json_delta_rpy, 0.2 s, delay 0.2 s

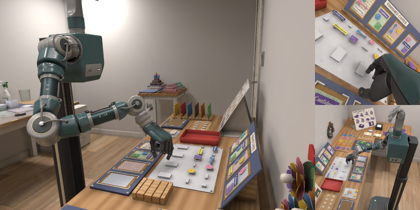R 486 -141 40, -4 0 -100, 100 -6 -4, 25, tips 15 19 125, 15 75 126, 7 44 74, -10 40 66, -21 39 59. Base. Camera 740 -919 420, -31 93 -21, 95 31 -4

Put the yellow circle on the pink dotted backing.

{"arm": {"position": {"x": 41.5, "y": -10.3, "z": -1.8}, "rotation": {"roll": 0.1, "pitch": -1.0, "yaw": 0.1}}}
